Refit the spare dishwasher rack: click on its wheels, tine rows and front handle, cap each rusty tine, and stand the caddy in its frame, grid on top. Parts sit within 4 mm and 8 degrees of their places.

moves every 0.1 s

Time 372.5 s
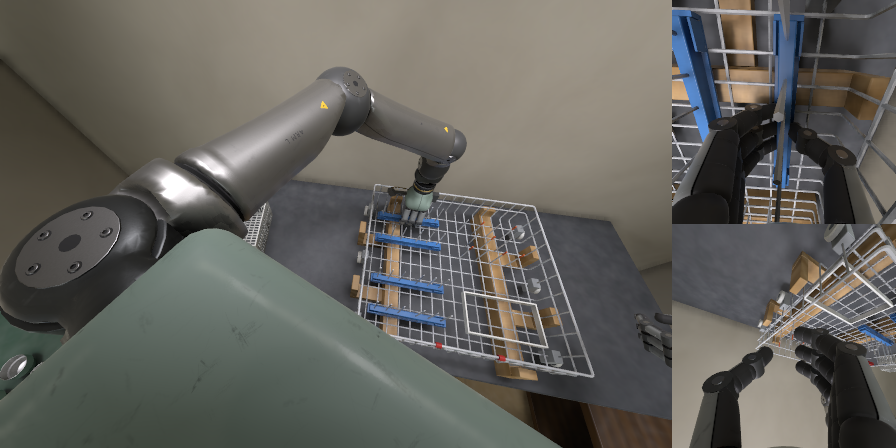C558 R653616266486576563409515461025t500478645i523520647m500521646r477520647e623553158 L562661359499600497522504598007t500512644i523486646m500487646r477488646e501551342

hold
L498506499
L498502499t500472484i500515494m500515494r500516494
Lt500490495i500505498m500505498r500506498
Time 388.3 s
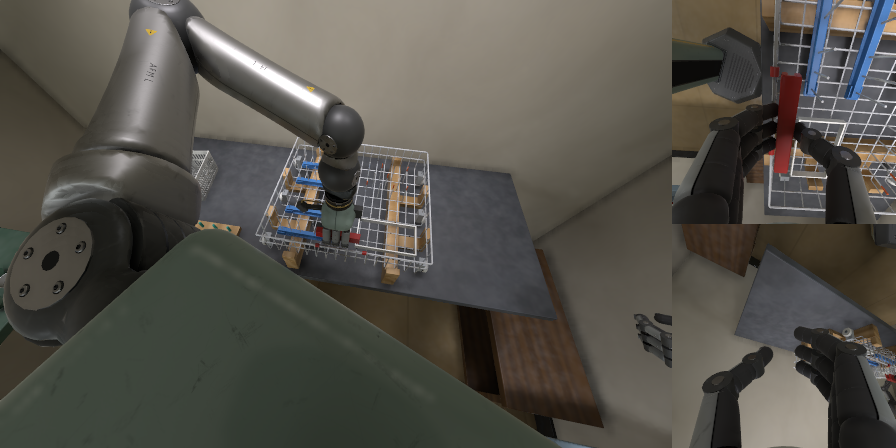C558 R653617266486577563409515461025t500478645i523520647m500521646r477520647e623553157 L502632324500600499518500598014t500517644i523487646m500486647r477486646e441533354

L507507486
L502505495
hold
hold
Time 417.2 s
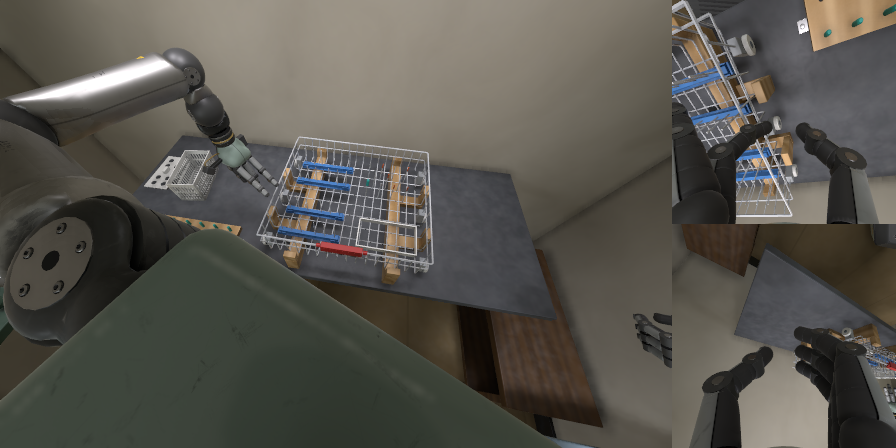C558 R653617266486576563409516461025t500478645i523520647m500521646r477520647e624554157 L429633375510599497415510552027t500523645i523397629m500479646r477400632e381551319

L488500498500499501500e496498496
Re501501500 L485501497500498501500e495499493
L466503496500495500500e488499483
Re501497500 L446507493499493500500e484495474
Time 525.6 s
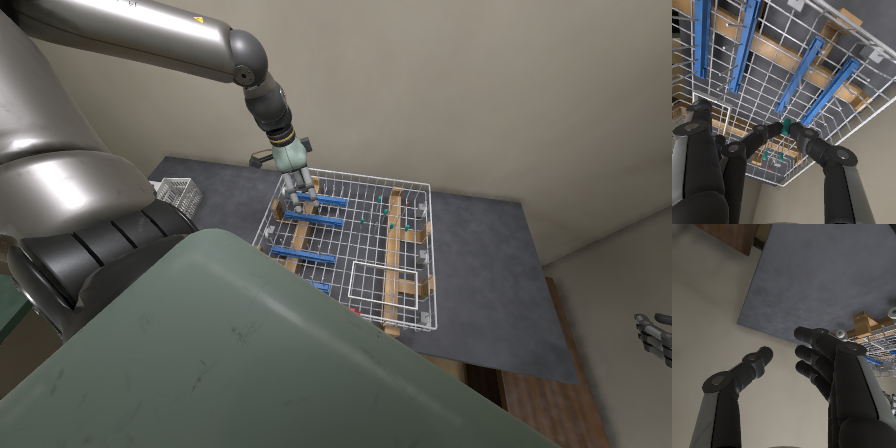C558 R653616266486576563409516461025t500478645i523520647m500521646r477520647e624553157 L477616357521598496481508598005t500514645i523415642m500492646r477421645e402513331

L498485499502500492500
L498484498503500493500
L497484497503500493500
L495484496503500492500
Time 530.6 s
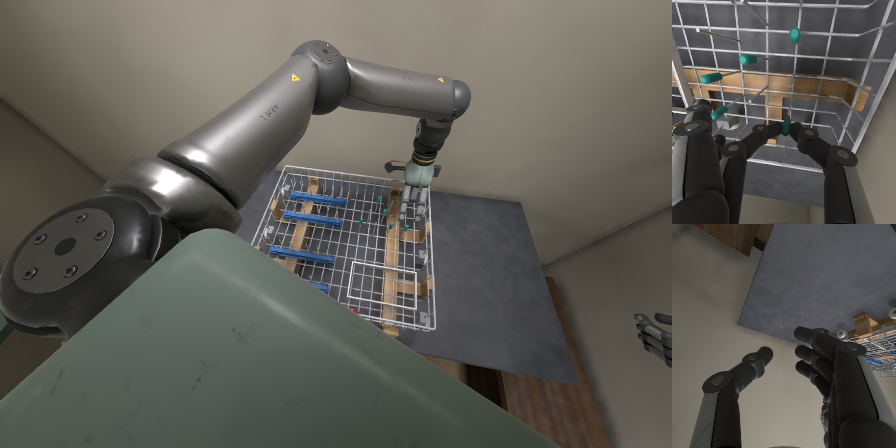C558 R652616266486576563409515461025t500478645i523520647m500521646r477520647e622553157 L557642363500599488519512597005t500514645i523415642m500492646r477421645e491545347

L498504500e504498499
L498504500
L498503500
L499502499
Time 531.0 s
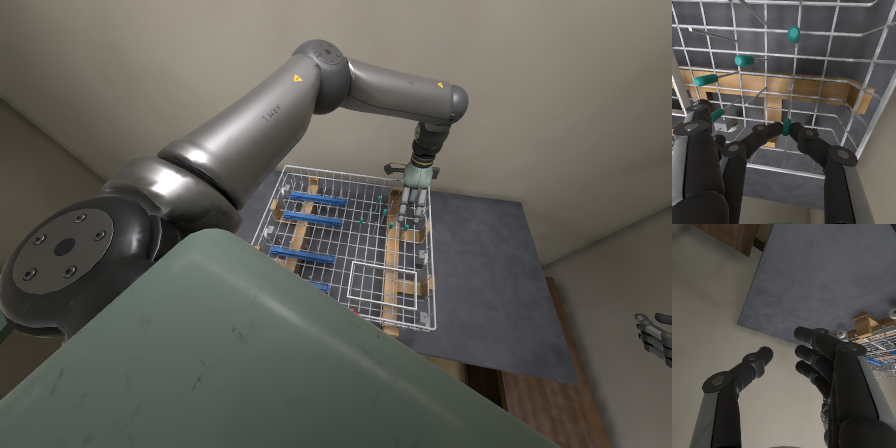C558 R652616266486576563409515461025t500478645i523520647m500521646r477520647e622553157 L557644363500599488519512597005t500514645i523415642m500492646r477421645e492545346

L499500499
hold
hold
L498500500t500487494i500499499m500517492r500499499
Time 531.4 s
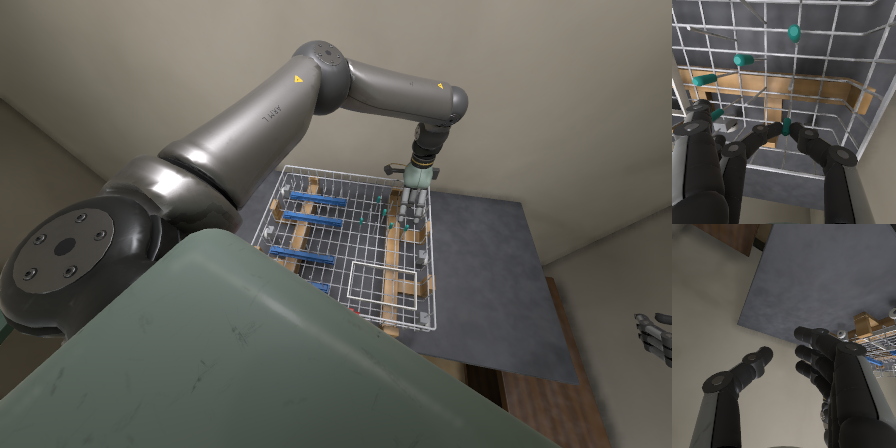C558 R652616266486576563409515461025t500478645i523520647m500521646r477520647e622553157 L557644363500599488519512597005t500514645i523415642m500492646r477421645e492545346

L498501500t500488495m500516492
L498501499t500496499i500499500m500506498r500499500
Lt500501500i500500501m500499500r500500501
Lt500501500r500501501
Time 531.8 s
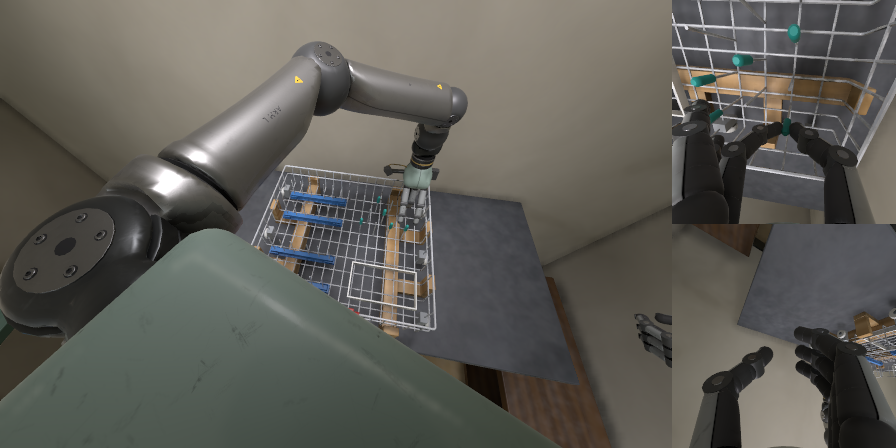C558 R652616266486576563409515461025t500478645i523520647m500521646r477520647e622553157 L557644363500599488519512597006t500515645i523413641m500491646r477420644e492545346

Lt500501500m500499500
Lt500501500i500500499m500499500r500501500
Lt500503500m500498500
Lt500503500i500496498
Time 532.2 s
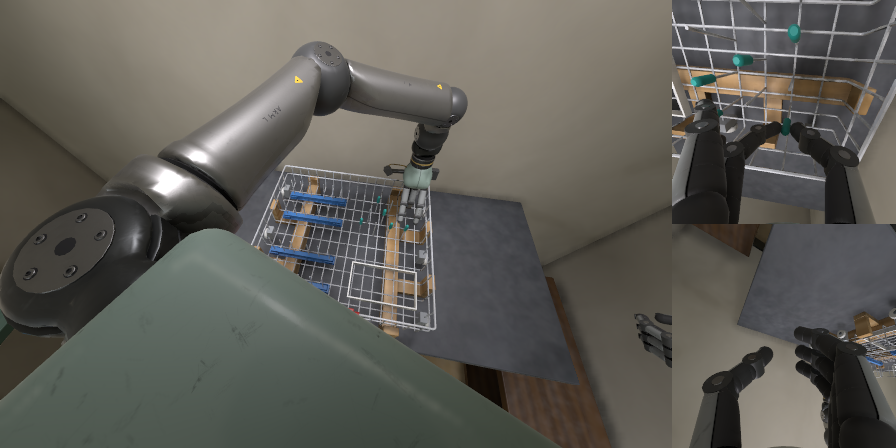C558 R652616266486577563409515461025t500478645i523520647m500521646r477520647e622553157 L557644363500599488519512597009t500516645i523417644m500490646r477422645e492545346

hold
Lt500501500i500493496m500497500r500488493
L499498499t500499500i500488492m500497500r500485491
L499491498i500490493m500497500r500484490
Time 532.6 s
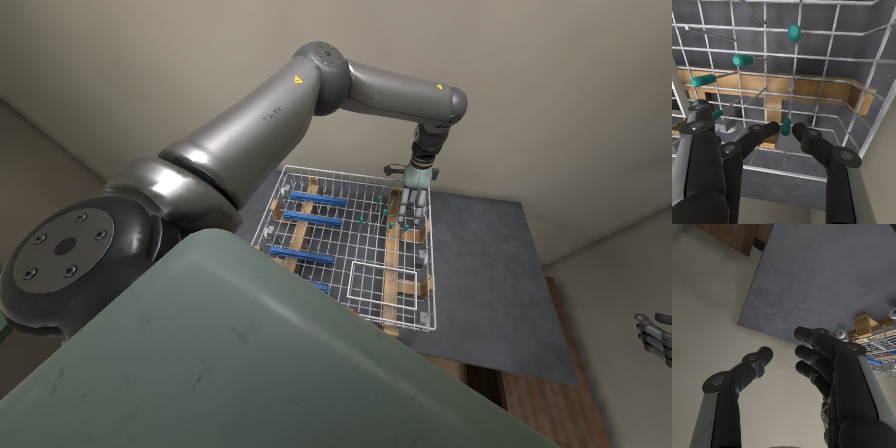C558 R652616266486577563409515461025t500478645i523520647m500521646r477520647e622553157 L557644363500599488519512597014t500518645i523412641m500487646r477414641e492545346

L499484498i500488490r500485490
L499487498r500489492
L498495498i500492494
Li500495496
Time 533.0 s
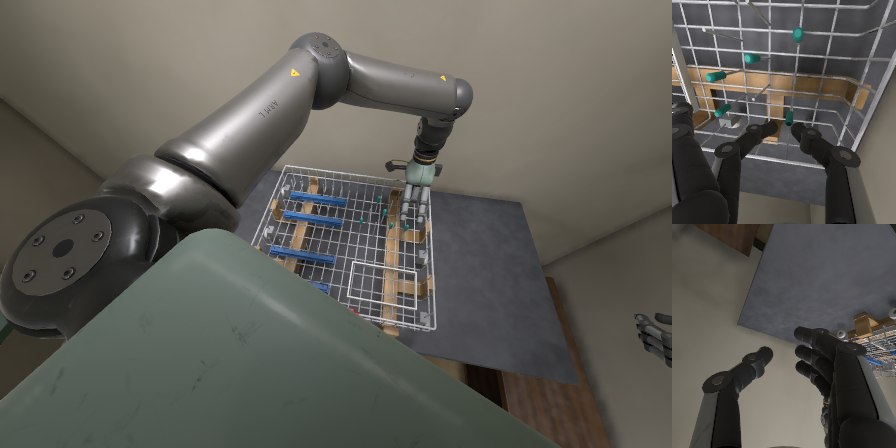C558 R652616266486576563409515461025t500478645i523520647m500521646r477520647e622553157 L557640362500599488519512597015t500517645i523401632m500485646r477399631e491543347

Lt500498500m500501500r500499498
Lt500495500i500499499m500504500
Lt500495500
Lt500495500m500504500
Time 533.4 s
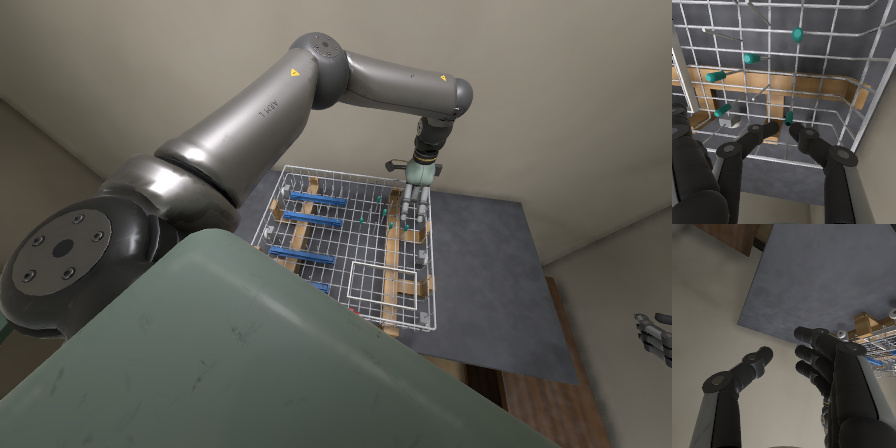C558 R652616266486577563409515461025t500478645i523520647m500521646r477520647e622553157 L557640362500599488519512597009t500514645i523398630m500488646r477401633e491543346

Lt500495500m500505500
Lt500495500
Lt500495500m500505500
Lt500495500m500505500
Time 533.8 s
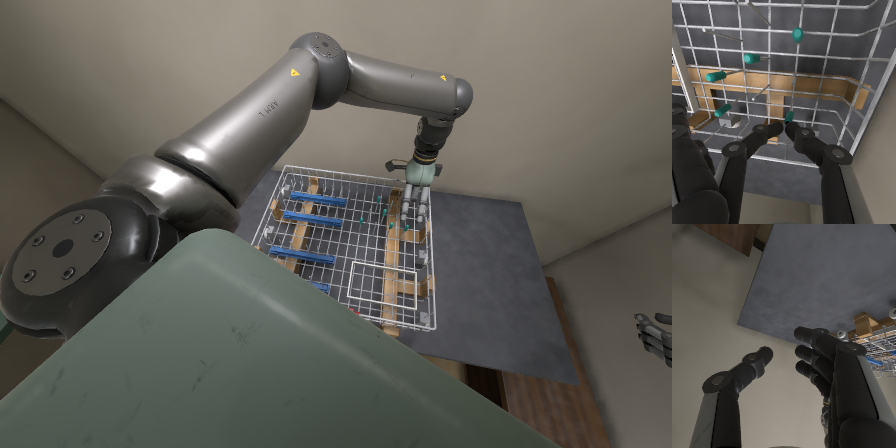C558 R652616266486577563409515461025t500478645i523520647m500521646r477520647e622553157 L557640362500599488519512597000t500510645i523398629m500492646r477402633e491542346

L498500499t500495498i500501501m500506498r500496497
L498502499t500489495i500504504m500515493r500499499
L498505499t500482491i500506505m500524486r500502502
L498507499t500482491i500506505m500524486r500506505
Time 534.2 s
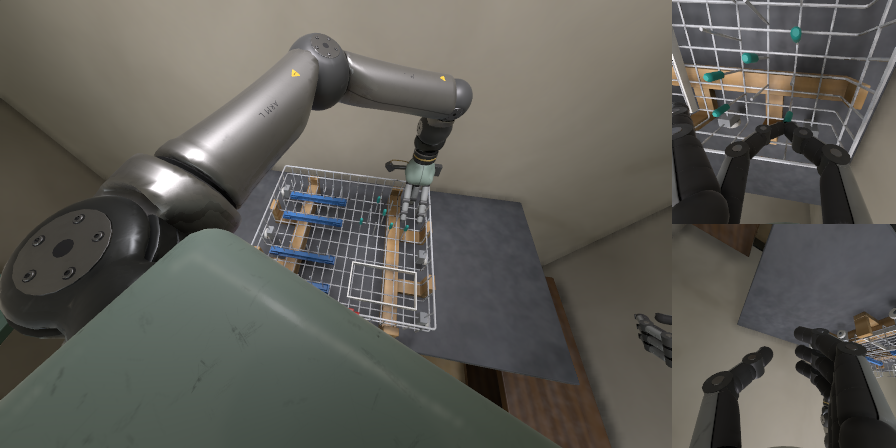C558 R652616266486576563409515461025t500478645i523520647m500521646r477520647e622553157 L557640363500599488519512597000t500508645i523400632m500495646r477401632e491543346

L498508498t500488495i500506505m500516492r500506505
L497510498t500484492i500506505m500523487r500506505
L497512497i500507505m500524486r500507505
L496515497
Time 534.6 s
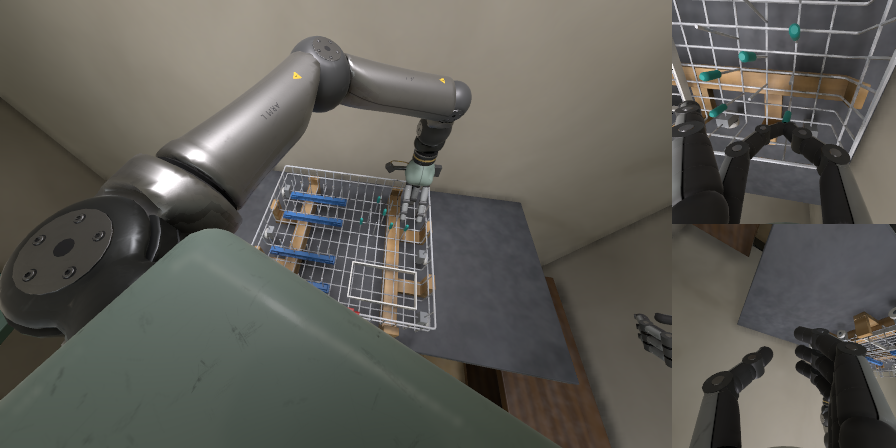C558 R652616266486576563409515461025t500478645i523520647m500521646r477520647e623553157 L558641363501599488519511597000t500507644i523407638m500495646r477408638e492544347

L496517497m500523487
L496517497t500488495i500503502m500518491r500501500
L496517497t500493497m500512495r500498499
Lt500496499i500500499m500508498r500497497
